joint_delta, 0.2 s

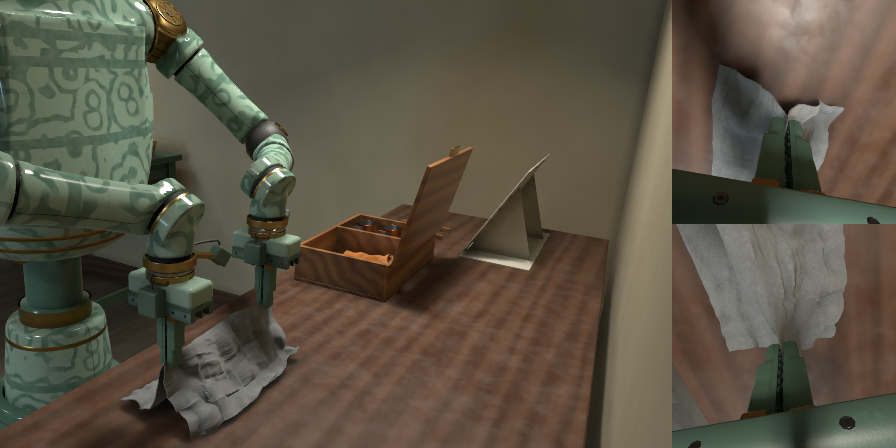R joints 61 29 -93 95 87 -90 8, 393 -121 98, 0 -1 -100, 100 -1 0, 2. L joints 43 27 -69 96 81 -107 5, 393 117 99, 1 -1 -100, 100 1 1, 2. Torso joints 483. Base. Camera 903 -681 516, -41 87 -28, 89 45 7

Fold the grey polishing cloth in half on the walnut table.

R531507506522543469515500 L529506506517555463524501 B500500500
